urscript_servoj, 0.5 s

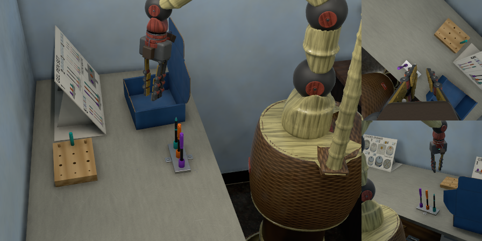R joints 6 0 23 103 13 50 -75, 540 -8 285, 9 16 -98, 87 -49 0, 27. Torso joints 250. Base. Camera 367 1310 1193, 5 -79 -61, -100 -6 0
servoj([0.1094, 0.0049, 0.4042, 1.8039, 0.2228, 0.8650, -1.3033])
rq_move(203)
set_torso([0.250])
set_base([0.000, 0.000, 0.0000])

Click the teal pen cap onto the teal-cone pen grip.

servoj([0.0393, 0.0527, 0.3763, 1.7195, 0.0441, 0.7272, -0.5193])
set_base([0.000, 0.000, 0.0001])
